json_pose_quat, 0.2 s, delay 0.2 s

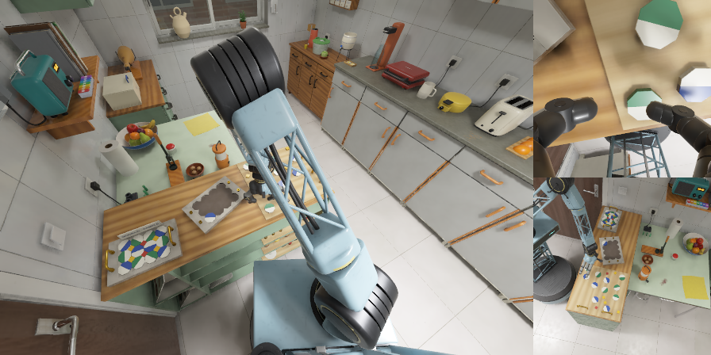R 525 203 67, 0 0 -100, 14 -99 0, 52, tips 0 -39 161, 30 124 157, 0 37 164, -30 124 157. Base. Camera 15 200 907, 62 -3 -79, -4 -100 0
{"arm": {"position": [0.525, 0.203, 0.067], "rotation": [0.001, -0.998, -0.068, -0.001], "gripper": 0.052, "thumb": [0.000, -0.039, 0.161], "index": [0.030, 0.124, 0.157], "middle": [0.000, 0.037, 0.164], "ring": [-0.030, 0.124, 0.157]}, "base": [0.000, 0.000, 0.000]}

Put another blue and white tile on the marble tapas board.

{"arm": {"position": [0.549, 0.110, 0.043], "rotation": [-0.001, -0.996, -0.086, 0.000], "gripper": 0.053, "ring": [-0.030, 0.124, 0.158]}}
